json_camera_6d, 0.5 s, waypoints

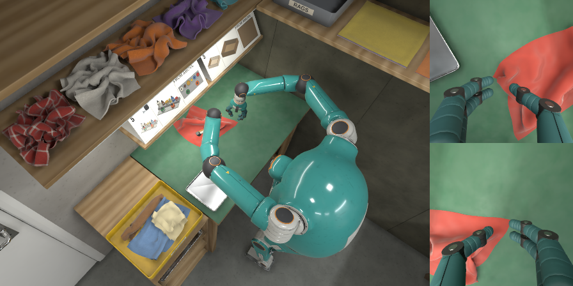R 115 -152 1674, -7 45 89, 96 26 -6, 26, tips 0 -22 146, 12 21 147, -12 21 146. L -30 -17 1586, -11 46 88, -42 -82 38, 26, tips 0 22 145, 12 -21 147, -12 -21 147. Base. Camera 1422, 1 -51 -86
{"right": {"position": [0.115, -0.152, 1.674], "rotation": [0.259, -0.853, 0.454, 0.964, 0.260, -0.061], "gripper": 0.026, "thumb": [0.000, -0.022, 0.146], "index": [0.012, 0.021, 0.147], "middle": [-0.012, 0.021, 0.146]}, "left": {"position": [-0.030, -0.017, 1.586], "rotation": [-0.899, 0.333, -0.283, -0.424, -0.821, 0.382], "gripper": 0.026, "thumb": [0.000, 0.022, 0.145], "index": [0.012, -0.021, 0.147], "middle": [-0.012, -0.021, 0.147]}, "base": [0.000, 0.000, 0.000]}

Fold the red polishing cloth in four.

{"right": {"position": [0.112, -0.154, 1.671], "rotation": [0.568, -0.710, 0.416, 0.823, 0.493, -0.283], "gripper": 0.032, "thumb": [0.000, -0.026, 0.146], "index": [0.012, 0.025, 0.147], "middle": [-0.012, 0.025, 0.146]}, "left": {"position": [-0.031, -0.021, 1.584], "rotation": [-0.672, 0.628, -0.393, -0.740, -0.586, 0.329], "gripper": 0.032, "thumb": [0.000, 0.025, 0.145], "index": [0.012, -0.025, 0.147], "middle": [-0.012, -0.025, 0.147]}, "base": [0.000, 0.000, -0.001]}
